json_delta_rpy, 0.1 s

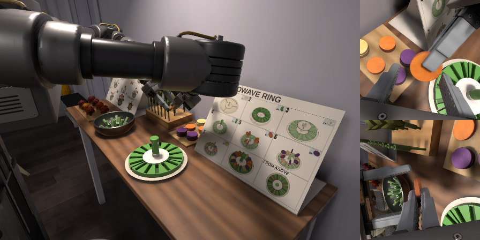R 523 60 177, -13 73 -67, 47 -55 -69, 6. L 512 91 172, 45 -53 -72, -75 -66 1, 60. Base. Camera 206 -695 497, 37 83 -43, 91 -42 -4

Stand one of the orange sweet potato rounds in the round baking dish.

{"right": {"position": {"x": -5.6, "y": -4.5, "z": -0.3}, "rotation": {"roll": -2.6, "pitch": -2.0, "yaw": 1.3}, "grip": 0.06}, "left": {"position": {"x": 5.5, "y": 3.8, "z": -2.5}, "rotation": {"roll": 1.3, "pitch": 2.9, "yaw": 1.6}}}
